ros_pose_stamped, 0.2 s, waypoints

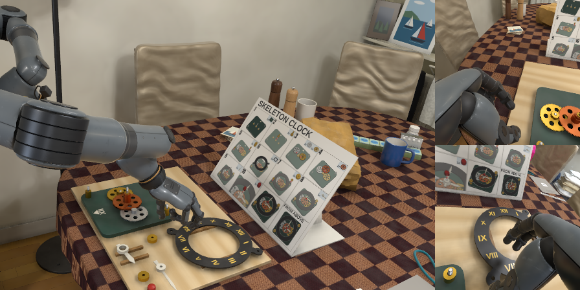R 527 -348 69, 13 16 -98, 70 -72 -2, 64, tips 17 9 124, 27 89 125, 6 89 125, -13 41 66. L 397 -34 153, 18 -51 -84, -87 -48 11, 13, tips 16 -26 123, 25 -67 125, 6 -43 74, -13 -40 67. Base. Camera -12 -1092 736, 59 68 -44, 79 -61 11
right_pose: {position: {x: 0.5269, y: -0.3476, z: 0.0695}, orientation: {x: -0.922, y: -0.374, z: -0.091, w: 0.049}}
right_gripper: {position: 0.0638}
right_thumb: {thumb_x: 0.0172, thumb_y: 0.0086, thumb_z: 0.1237}
right_index: {index_x: 0.0274, index_y: 0.0890, index_z: 0.1252}
right_middle: {middle_x: 0.0056, middle_y: 0.0888, middle_z: 0.1247}
right_ring: {ring_x: -0.0131, ring_y: 0.0406, ring_z: 0.0664}
left_pose: {position: {x: 0.3970, y: -0.0335, z: 0.1534}, orientation: {x: 0.834, y: -0.475, z: 0.211, w: 0.184}}
left_gripper: {position: 0.0129}
left_thumb: {thumb_x: 0.0163, thumb_y: -0.0257, thumb_z: 0.1234}
left_index: {index_x: 0.0253, index_y: -0.0669, index_z: 0.1250}
left_middle: {middle_x: 0.0056, middle_y: -0.0433, middle_z: 0.0744}
left_ring: {ring_x: -0.0131, ring_y: -0.0403, ring_z: 0.0667}
base: {forward: 0.0000, left: 0.0000, turn_left: 0.000}

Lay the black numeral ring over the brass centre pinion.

right_pose: {position: {x: 0.5243, y: -0.3630, z: 0.0631}, orientation: {x: -0.900, y: -0.430, z: -0.052, w: 0.037}}
right_gripper: {position: 0.0499}
right_thumb: {thumb_x: 0.0172, thumb_y: 0.0147, thumb_z: 0.1239}
right_index: {index_x: 0.0264, index_y: 0.0790, index_z: 0.1252}
right_middle: {middle_x: 0.0056, middle_y: 0.0828, middle_z: 0.1247}
right_ring: {ring_x: -0.0133, ring_y: 0.0403, ring_z: 0.0659}
left_pose: {position: {x: 0.3971, y: -0.0335, z: 0.1534}, orientation: {x: 0.835, y: -0.474, z: 0.211, w: 0.184}}
left_gripper: {position: 0.0135}
left_thumb: {thumb_x: 0.0164, thumb_y: -0.0255, thumb_z: 0.1235}
left_index: {index_x: 0.0247, index_y: -0.0670, index_z: 0.1250}
left_middle: {middle_x: 0.0056, middle_y: -0.0433, middle_z: 0.0745}
left_ring: {ring_x: -0.0131, ring_y: -0.0403, ring_z: 0.0668}
base: {forward: -0.0002, left: 0.0000, turn_left: 0.000}
